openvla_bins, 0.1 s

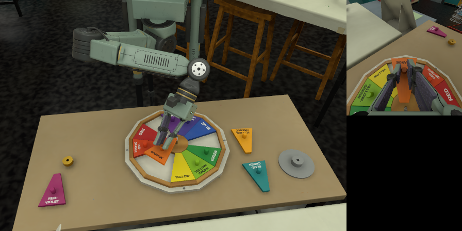R -31 82 925, -44 90 7, -81 -43 41, 15. Base. Camera 830, 0 -70 -72

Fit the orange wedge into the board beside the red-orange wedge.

122 130 130 128 136 136 17 128 128 128
